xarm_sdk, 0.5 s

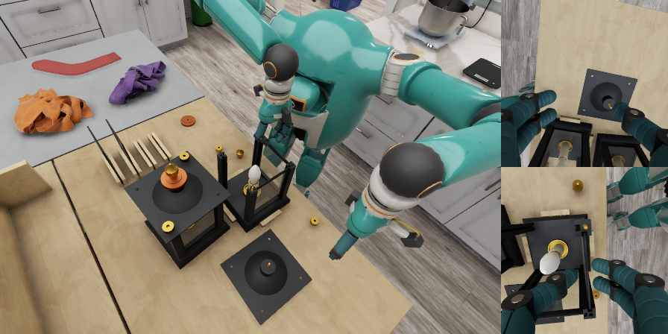R 355 12 232, -6 2 -100, -93 36 6, 16, tips 0 -16 145, 12 16 146, -12 17 146. L 536 281 269, 1 0 -100, 98 -20 0, 64, tips 0 42 146, 12 -40 147, -12 -40 147. Base. Camera 827 197 770, -53 -27 -80, -53 85 7
right.set_servo_cartesian([354.6, 11.6, 231.7, 176.5, 0.1, -111.2])
right.set_gripper_position(105)
right.move_thumb(0.0, -16.2, 145.0)
right.move_index(11.5, 16.1, 146.5)
right.move_middle(-11.5, 16.9, 145.7)
left.set_servo_cartesian([536.4, 280.6, 269.3, 179.7, -0.1, 78.2])
left.set_gripper_position(434)
left.move_thumb(0.0, 41.7, 145.7)
left.move_index(11.5, -39.8, 146.8)
left.move_middle(-11.5, -39.8, 146.8)
base.move(0.0, 0.0, 0.0)

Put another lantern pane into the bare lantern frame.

right.set_servo_cartesian([376.4, -38.3, 247.1, 176.7, -0.3, -111.2])
right.set_gripper_position(182)
right.move_thumb(0.0, -22.8, 144.6)
right.move_index(11.5, 22.0, 146.2)
right.move_middle(-11.5, 20.4, 146.8)
left.set_servo_cartesian([536.5, 280.4, 267.1, 179.9, -0.1, 78.2])
left.set_gripper_position(435)
left.move_thumb(0.0, 41.4, 145.7)
left.move_index(11.5, -40.0, 146.9)
left.move_middle(-11.5, -40.0, 146.9)
